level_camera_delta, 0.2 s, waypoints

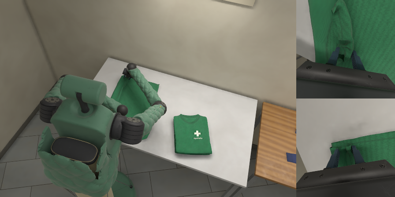R -155 1763 1572, -24 93 28, 92 31 -25, 39. L -220 1761 1074, -30 95 8, 91 31 -29, 38. Base. Camera 2609, 2 80 60, 100 -2 0

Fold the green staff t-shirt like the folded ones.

R501495499500500499500 L502494499500500499500 B500500500
